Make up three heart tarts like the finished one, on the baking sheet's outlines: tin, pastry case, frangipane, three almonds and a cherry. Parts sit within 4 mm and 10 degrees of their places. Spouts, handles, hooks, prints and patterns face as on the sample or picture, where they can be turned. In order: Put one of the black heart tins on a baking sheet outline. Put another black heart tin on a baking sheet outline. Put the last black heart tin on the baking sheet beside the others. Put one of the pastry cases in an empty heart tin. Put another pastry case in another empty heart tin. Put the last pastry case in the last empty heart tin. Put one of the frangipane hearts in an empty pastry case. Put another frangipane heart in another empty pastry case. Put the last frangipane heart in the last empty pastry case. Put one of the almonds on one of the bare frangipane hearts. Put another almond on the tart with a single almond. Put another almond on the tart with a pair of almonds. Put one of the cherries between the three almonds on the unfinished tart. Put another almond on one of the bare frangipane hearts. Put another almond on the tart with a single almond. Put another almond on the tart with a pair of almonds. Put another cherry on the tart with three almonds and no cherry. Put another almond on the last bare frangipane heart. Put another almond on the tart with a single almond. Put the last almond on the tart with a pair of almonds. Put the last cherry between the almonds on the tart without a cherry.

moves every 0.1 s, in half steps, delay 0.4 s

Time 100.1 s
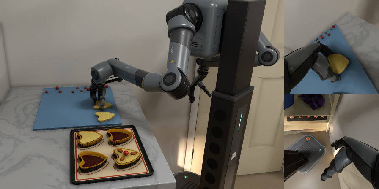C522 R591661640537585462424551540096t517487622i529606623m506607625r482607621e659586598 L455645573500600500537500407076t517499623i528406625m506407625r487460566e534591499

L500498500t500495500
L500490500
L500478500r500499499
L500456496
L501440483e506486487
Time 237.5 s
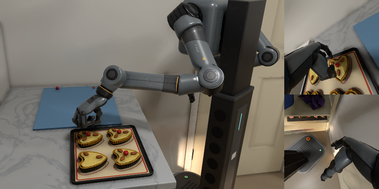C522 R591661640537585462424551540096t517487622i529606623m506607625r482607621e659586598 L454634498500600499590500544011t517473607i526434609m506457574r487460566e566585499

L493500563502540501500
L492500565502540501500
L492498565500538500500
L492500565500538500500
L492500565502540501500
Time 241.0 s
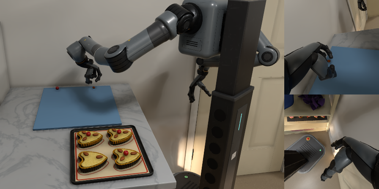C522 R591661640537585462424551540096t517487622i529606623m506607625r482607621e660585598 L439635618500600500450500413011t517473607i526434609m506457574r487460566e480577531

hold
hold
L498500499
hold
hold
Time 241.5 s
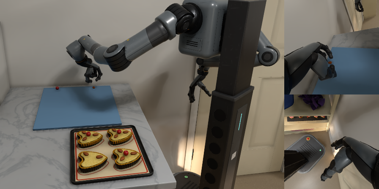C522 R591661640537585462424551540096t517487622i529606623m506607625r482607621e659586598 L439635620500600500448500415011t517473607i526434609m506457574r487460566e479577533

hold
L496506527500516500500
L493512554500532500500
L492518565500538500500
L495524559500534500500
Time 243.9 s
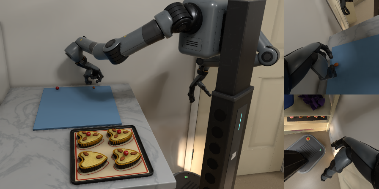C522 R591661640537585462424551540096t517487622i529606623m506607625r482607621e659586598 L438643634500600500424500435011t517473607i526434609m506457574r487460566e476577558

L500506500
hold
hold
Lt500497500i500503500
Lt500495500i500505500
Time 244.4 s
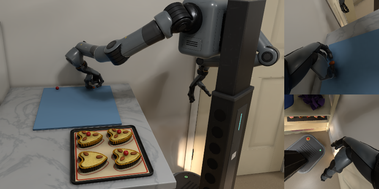C522 R591661640537585462424551540096t517487622i529606623m506607625r482607621e659586598 L438649634500600500424500435011t517473607i526434609m506457574r487460566e477579561

Li500505500
Li500505500
Li500505500
Lt500499500i500505500
Lt500498500i500505500
Lt500501500i500501499
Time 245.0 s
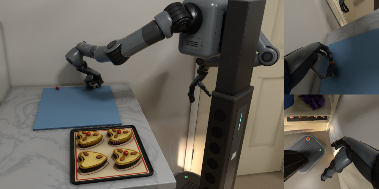C522 R591661640537585462424551540096t517487622i529606623m506607625r482607621e659586598 L438649634500600500424500435004t517468607i525439609m506457574r487460566e477579561

Lt500499499i500502498m500500499r500500499
Lt501497498i500503497m500500497r500500497
Lt501495498i500504498
Lm500500497r500500497
Lm500500497r500500497
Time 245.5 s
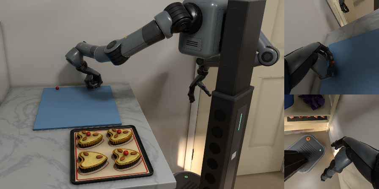C522 R591661640537585462424551540096t517487622i529606623m506607625r482607621e659586598 L438649634500600500424500435001t517468608i525444609m506457574r487460566e477579561

Lm500500497r500500497
Lm500500497r500500497
L500498500
L500490500m500500497r500499498
L501476498
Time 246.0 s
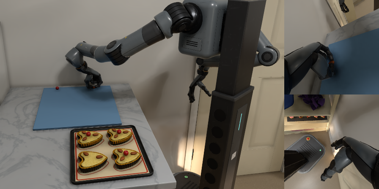C522 R591661640537585462424551540096t517487622i529606623m506607625r482607621e659586598 L438649634500600500424500435001t517467607i525444609m506457570r487460562e477579561

L501454489500498500500
L501438474500492500500m500499499r500499499
L505442441500484500500
L511458410498474499500
L513476391499466497500e523486363
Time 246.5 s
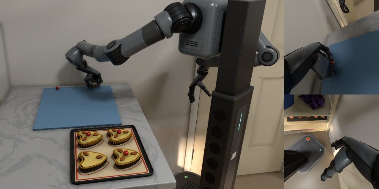C522 R591661640537585461424551540096t517487622i529606623m506607625r482607621e659586598 L438647634500600500424500435001t517467607i525444609m506456566r487459559e477578559

L513490385501462498500
L513498385500462500500
L513500387500462500500
L513500387501460498500
L513500387499460497500
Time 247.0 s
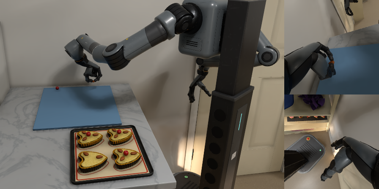C522 R591661640537585461424551540096t517487622i529606623m506607625r482607621e659586598 L440634616500600500437500422001t517467607i525444609m506456565r487458558e479576533

L513502387498462499500
L513502385498462499500
L513502385498460499500
L515502386498460499500
L515502386500462500500
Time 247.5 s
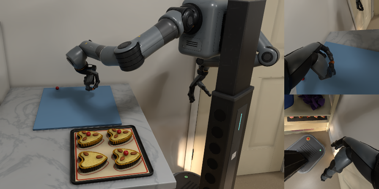C522 R591661640537585461424551540096t517487622i529606623m506607625r482607621e660586598 L443634586500600500470500405001t517467607i525444609m506456565r487458558e494566502

L514502383500462500500
L513502385498460499500
L513502387498460499500e592512481
L513500387498460499500e601544496
L513500387498462499500e599562510
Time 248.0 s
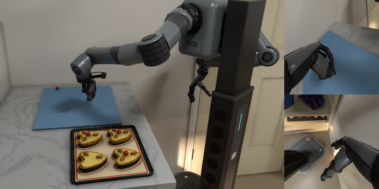C522 R591661640537585461424551540096t517487622i529606623m506607625r482607621e660586598 L447634552500600501509501400001t517467607i525444609m506456565r487458558e520556483

L515502386498462499500e588566523
L514502388498460499500e575566533
L514502390498460499500e560562537
L512502389500462500500e543538526
L512502389500462500500e530526521
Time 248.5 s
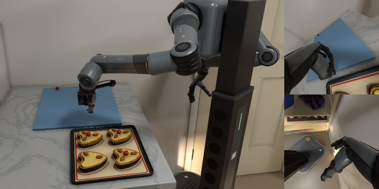C522 R591661640537585462424551540096t517487622i529606623m506607625r482607621e659586598 L451634521500600500545501411001t517467607i525444609m506456565r487458558e546566483

L513500387498462499500e522524519
L514502390498460499500
L514502390498460499500
L513502387498460499500
L513504391500462500500
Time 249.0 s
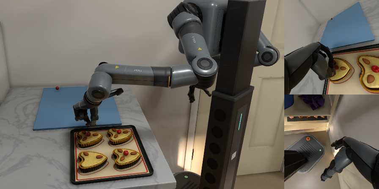C522 R591661640537585462424551540096t517487622i529606623m506607625r482607621e659586598 L454634491500600501574501433001t517467607i525444609m506456565r487458558e557577490

L510510406499464502500
L507516422497468501500
L505518447498476499500
L503518475498486499500
L502512492
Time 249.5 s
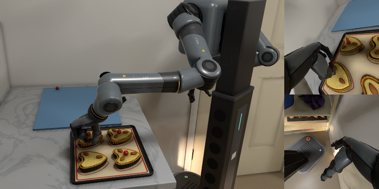C522 R591661640537585462424551540096t517487622i529606623m506607625r482607621e660586598 L458635461500600501593500464001t517467607i525444609m506456565r487458558e558577490

hold
hold
hold
hold
L500506500
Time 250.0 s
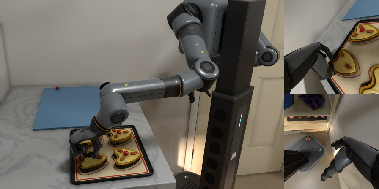C522 R591661640537585462424551540096t517487622i529606623m506607625r482607621e660586598 L459639451500600500598500479001t517467607i525444609m506456565r487458558e557578490

L500514500500498500500
L500522500
L500524500
L500520500
L500514500
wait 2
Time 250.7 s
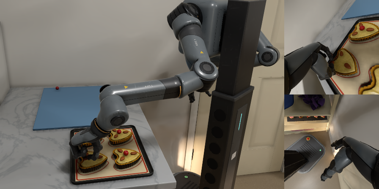C522 R591661640537585462424551540096t517487622i529606623m506607625r482607621e660586598 L459642451500600500598500479001t517467607i525444609m506456565r487458558e556579491

hold
Lt500498499i500502499
Lt499500500i500501500
Lt500501500i500499500
Lt500502500i500498500
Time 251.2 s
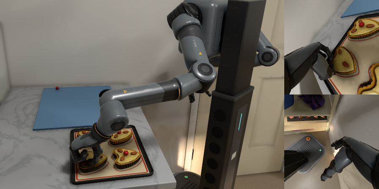C522 R591661640537585462424551540096t517487622i529606623m506607625r482607621e660586598 L459645451500600500598500479001t517467607i525444609m506456565r487458558e555580491

Lt500503500i500497500
Lt500503500i500496500
Lt501505501i501493500m500501505r500501504
Lt501503501m500500506r500501505
Lt500502500m500500506r500501506
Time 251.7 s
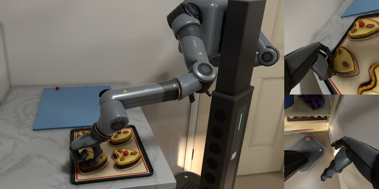C522 R591661640537585462424551540096t517487622i529606623m506607625r482607621e660586598 L459645451500600500598500479003t517469607i525442609m506456565r487458558e555580491

Lm500500505r500501505
L500494500i500499500m500500504
L500484500r500500502
L496468509
L489454528
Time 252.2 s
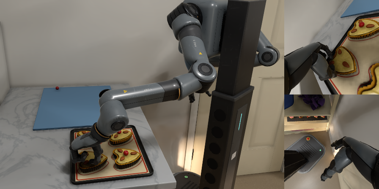C522 R591661640537585462424551540096t517487622i529606623m506607625r482607621e660586598 L459645451500600500598500479011t517473607i526435609m506456572r487460564e555580491

L479454554
L467468582
L459484598
L457494603
L456500605
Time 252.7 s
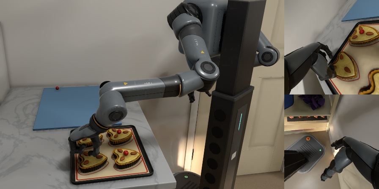C522 R591661640537585462424551540096t517487622i529606623m506607625r482607621e660586598 L457636457500600500598500479011t517473607i526434609m506456575r487460566e558578491

L456502605
L459502604
L459500604
L457500603502498501500
L456500605
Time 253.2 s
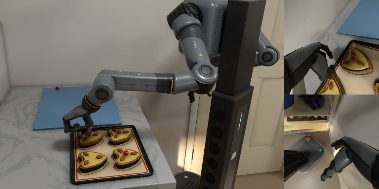C522 R591661640537585462424551540096t517487622i529606623m506607625r482607621e660586598 L446634482500600500598500480011t517473607i526434609m506456575r487460566e557582493

L456502605
L458500606
L458500606500498500500
L457500603
L456502605
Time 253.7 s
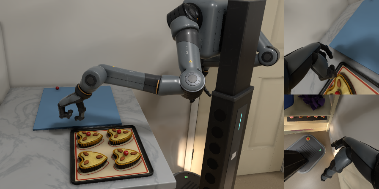C522 R591661640537585462424551540096t517487622i529606623m506607625r482607621e660586598 L435634510500600500598500481011t517473607i526434609m506456575r487460566e549590498

L459502604
L459500604500498500500
L459500604
L457500603
L459500604
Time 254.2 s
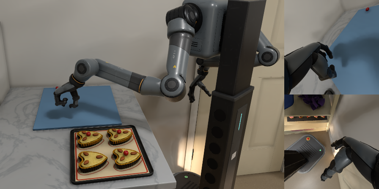C522 R591661640537585462424551540096t517487622i529606623m506607625r482607621e660586598 L422634541500600500598500482011t517473607i526434609m506456575r487460566e531599510

L459500604500498500500
L458500606
L458500606
L459500604
L458502606
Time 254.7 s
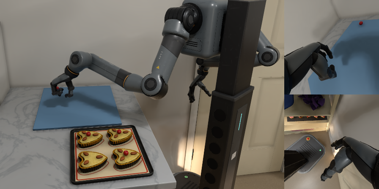C522 R591661640537585462424551540096t517487622i529606623m506607625r482607621e660586598 L410634569501600500599499483011t517473607i526434609m506456575r487460566e514603525

L457502603
L457502603499498502500
L459504604
L462510597
L469516582502500501500
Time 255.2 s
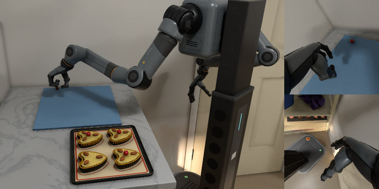C522 R591661640537585462424551540096t517487622i529606623m506607625r482607621e660586598 L400634595501600500599499484011t517473607i526434609m506456575r487460566e501601541

L478522558
L488522532
L495518511
L499510502
hold
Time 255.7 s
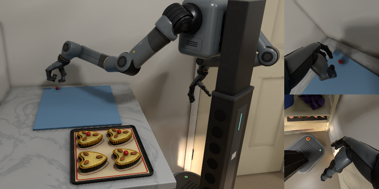C522 R591661640537585461424551540096t517487622i529606623m506607625r482607621e660586598 L389637621501600500599499485011t517473607i526434609m506456575r487460566e488591566

hold
hold
hold
L500508500
L500516500
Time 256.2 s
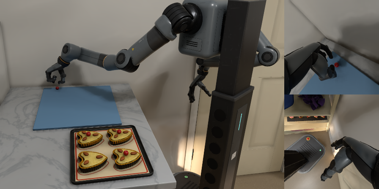C522 R591661640537585462424551540096t517487622i529606623m506607625r482607621e660586598 L389640622500600500599500485011t517473607i526434609m506456575r487460566e488590568

L500526500
L500532500
L501528498
L501516498
L502508501
hold
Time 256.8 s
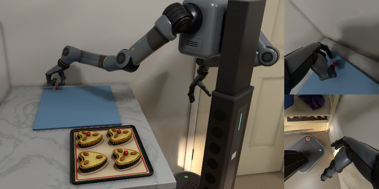C522 R591661640537585462424551540096t517487622i529606623m506607625r482607621e660586598 L388645622500600500599500485011t517473607i526434609m506456575r487460566e488590569

hold
hold
Lt500495501i499505500
hold
Lt500496500i499505500
Li499505500
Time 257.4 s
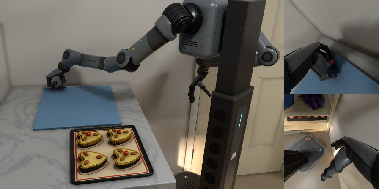C522 R591661640537585462424551540096t517487622i529606623m506607625r482607621e660586598 L389647622500600500599500485011t517473607i526434609m506456575r487460566e488590570

Lt500503499i500501499
Lt501501499i500502498m500500499r500500499
Lm500500497r500500498
Lt500498499i500502499r500500497
Li500502500m500500497r500500497
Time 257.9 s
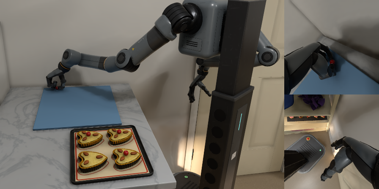C522 R591661640537585462424551540096t517487622i529606623m506607625r482607621e660586598 L389647622500600500599500485005t517470608i525441609m506456575r487460566e488590570

Lm500500497
Li500502500r500499498
Lt501498500
Li500503499
hold
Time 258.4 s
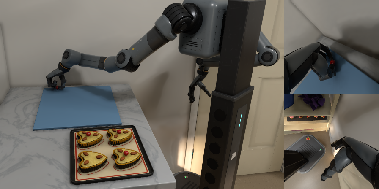C522 R591661640537585462424551540096t517487622i529606623m506607625r482607621e660586598 L389647622500600500599500485004t517470607i525442608m506456570r487460563e488590570

Lt500498500
hold
hold
L500490500
L501476498
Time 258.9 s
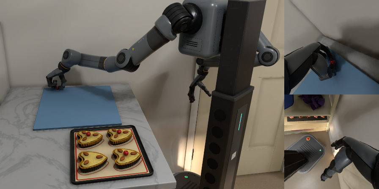C522 R591661640537585462424551540096t517487622i529606623m506607625r482607621e660586598 L389647622500600500599500485004t518470607i525442609m506456569r487459561e488590570

L503456488
L510444474
L523448445
L537466416500498500500
L543482401
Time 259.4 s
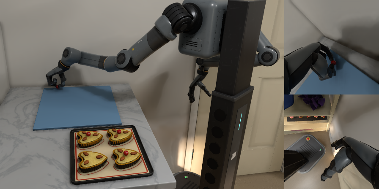C522 R591661640537585461424551540096t517487622i529606623m506607625r482607621e660586598 L389642621500600500599500485003t517470608i525443608m506456569r487459561e489591568

L543492397e545530413
L545498397
L544500399498498499500
L545502397
L545500397501496498500
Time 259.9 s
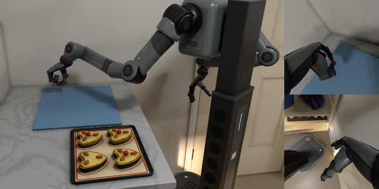C522 R591661640537585461424551540096t517487622i529606623m506607625r482607621e660586598 L398634600499600500599501486003t517470608i525443608m506456569r487459561e498600548

L545500397501496498500
L544500399t501497499i500502499
L545500397498496499500
L545500397
L545500397500496500500
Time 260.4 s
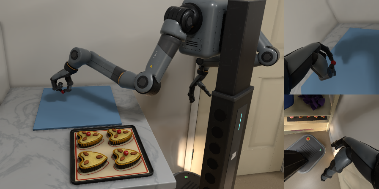C522 R591661640537585461424551540096t517487622i529606623m506607625r482607621e659586598 L410634573500600501599500488003t517470608i525443608m506456569r487459561e514604529

L544500399
L544500399501496498500
L542500398498496499500
L544500399498496499500
L544500399
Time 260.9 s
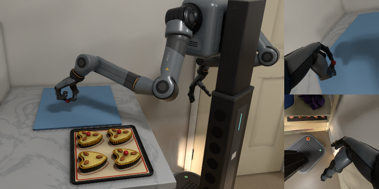C522 R591661640537585461424551540096t517487622i529606623m506607625r482607621e659586598 L423634545499600500600501491003t518469608i525443608m506456569r487459561e531602514

L545498397500496500500e557466462
L545498397500496500500
L544500399500496500500
L544500399
L545500397498496499500
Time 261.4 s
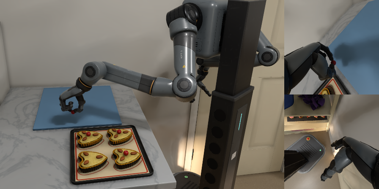C522 R591661640537585461424551540096t517487622i529606623m506607625r482607621e659586598 L435634518500600500600500494003t518469608i525443608m506456569r487459561e548595503

L544500399
L544500399500498500500
L544498399500498500500
L545500397e523474489
L543504401500498500500e512498503
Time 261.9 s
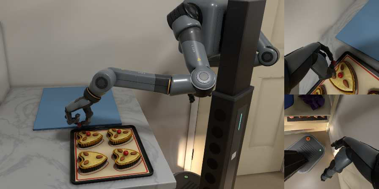C522 R591661640537585461424551540096t517487622i529606623m506607625r482607621e659586598 L446634493500600500600500497003t518469608i525443608m506456569r487459561e558587498

L538508412e505504504
L532512431500498500500
L521514455
L512514475
hold
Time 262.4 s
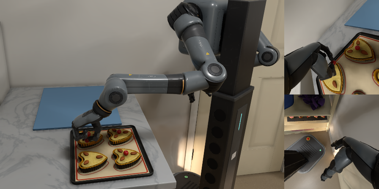C522 R591661640537585462424551540096t517487622i529606623m506607625r482607621e659586598 L458635464500600500600500498003t518469608i525443608m506456569r487459561e565581495

L501502498
hold
hold
hold
L498508499
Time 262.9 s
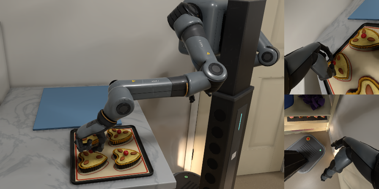C522 R591661640537585462424551540096t517487622i529606623m506607625r482607621e659586598 L462638457500600500600500499003t518469608i525443608m506456569r487459561e565580495

L496516498
L496522498
L498524499
L498518499
L500512500
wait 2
